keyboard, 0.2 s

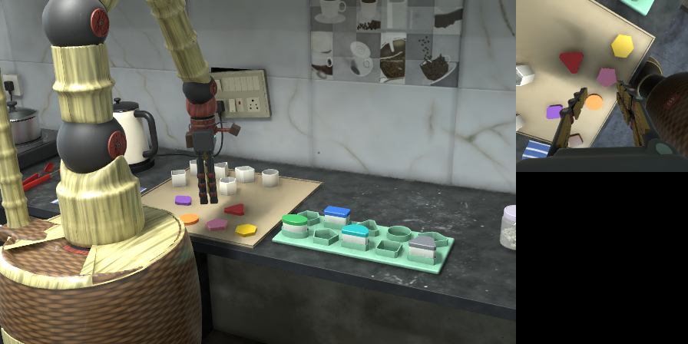R -157 607 1487, 1 100 -1, 0 -1 -100, 62. Camera 709, -2 35 94, 100 5 0

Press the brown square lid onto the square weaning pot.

> a52 w26 q3
